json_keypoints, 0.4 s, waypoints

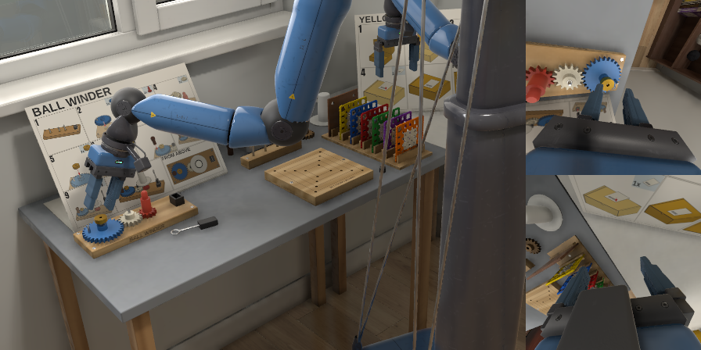R 550 -177 164, 0 0 -100, 0 -100 0, 94. L 273 685 97, -2 43 -90, -31 85 42, 37. Base. Camera -1037 717 776, 85 -26 -45, -33 -94 -7
{"right": {"points": [549.7, -177.1, 284.1, 549.7, -120.1, 164.1, 549.7, -234.1, 164.1]}, "left": {"points": [275.2, 632.5, 204.8, 264.2, 709.1, 108.7, 282.0, 660.4, 84.8]}, "base": [0.0, 0.0, 0.000]}

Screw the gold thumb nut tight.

{"right": {"points": [549.7, -177.3, 284.3, 549.7, -120.3, 164.3, 549.7, -234.3, 164.3]}, "left": {"points": [276.2, 642.2, 212.6, 249.4, 697.7, 105.7, 297.8, 669.7, 94.3]}, "base": [0.0, 0.1, 0.000]}
